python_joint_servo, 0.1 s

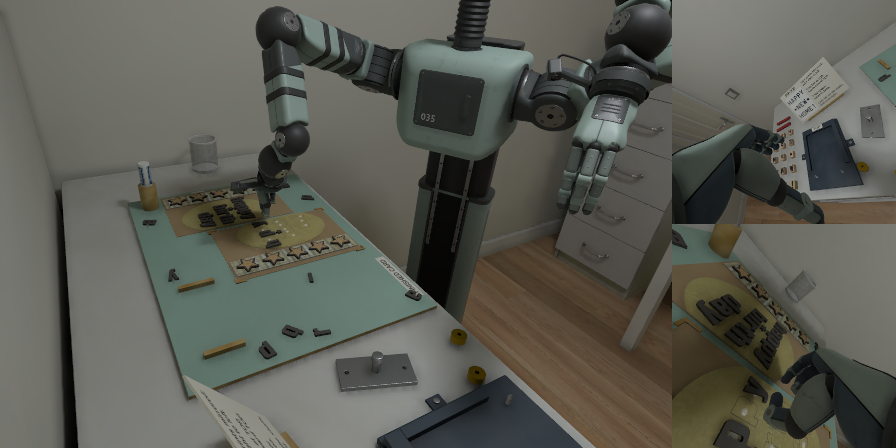R joints 116 20 25 106 68 -25 107, 370 -331 43, -1 -1 -100, -66 -75 1, 8, tips 15 25 90, 15 54 91, 5 37 62, -8 34 55. L joints 153 52 53 105 70 -11 -40, 504 295 347, 0 0 -100, -100 0 0, 81, tips 13 10 103, 18 -89 104, 3 -89 105, -11 -90 102. Torso joints 745. Base. Camera 1115 298 584, -75 -43 -50, -52 85 5
right.servo_j([2.025, 0.357, 0.432, 1.853, 1.185, -0.444, 1.862])
right.gripper.move(0.008)
right.move_thumb(0.015, 0.025, 0.090)
right.move_index(0.015, 0.054, 0.091)
right.move_middle(0.005, 0.037, 0.062)
right.move_ring(-0.008, 0.034, 0.055)
left.servo_j([2.663, 0.902, 0.924, 1.824, 1.226, -0.192, -0.703])
left.gripper.move(0.081)
left.move_thumb(0.013, 0.010, 0.103)
left.move_index(0.018, -0.089, 0.104)
left.move_middle(0.003, -0.089, 0.105)
left.move_ring(-0.011, -0.090, 0.102)
torso.move(0.745)
base.move(0.000, 0.000, 0.000)

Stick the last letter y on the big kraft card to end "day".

right.servo_j([2.022, 0.341, 0.423, 1.833, 1.181, -0.437, 1.825])
right.move_ring(-0.008, 0.034, 0.056)
